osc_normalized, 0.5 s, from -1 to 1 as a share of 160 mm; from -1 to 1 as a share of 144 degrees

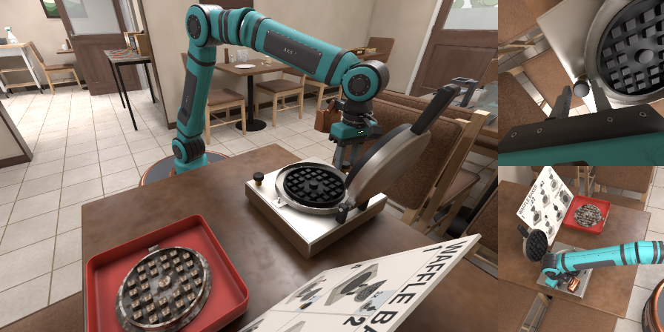R 800 269 850, 0 0 -100, -18 -98 0, 37. Camera 1152 -236 1200, -74 40 -54, 49 87 -2

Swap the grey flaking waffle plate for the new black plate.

[-0.001, -0.001, 0.000, 0.000, 0.000, -0.309, 0.65]
